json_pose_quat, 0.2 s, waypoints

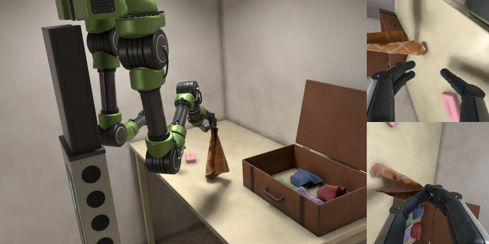R 458 91 293, 74 33 -58, 53 24 81, 0, tips 0 -5 146, 12 2 147, -12 2 147. L 368 291 116, 44 -65 -62, -34 51 -79, 50, tips 0 34 146, 12 -33 147, -12 -33 147. Base. Camera -268 -1254 815, 38 87 -31, 90 -43 -9
{"right": {"position": [0.458, 0.091, 0.293], "rotation": [0.249, 0.485, 0.745, 0.384], "gripper": 0.000, "thumb": [0.000, -0.005, 0.146], "index": [0.012, 0.002, 0.147], "middle": [-0.012, 0.002, 0.147]}, "left": {"position": [0.368, 0.291, 0.116], "rotation": [0.127, -0.262, 0.860, -0.419], "gripper": 0.050, "thumb": [0.000, 0.034, 0.146], "index": [0.012, -0.033, 0.147], "middle": [-0.012, -0.033, 0.147]}, "base": [0.000, 0.000, 0.000]}

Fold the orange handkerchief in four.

{"right": {"position": [0.459, 0.092, 0.301], "rotation": [0.309, 0.575, 0.663, 0.367], "thumb": [0.000, 0.013, 0.136], "index": [0.012, -0.013, 0.139], "middle": [-0.012, -0.012, 0.140]}, "left": {"gripper": 0.051, "thumb": [0.000, 0.035, 0.146], "middle": [-0.012, -0.034, 0.147]}}
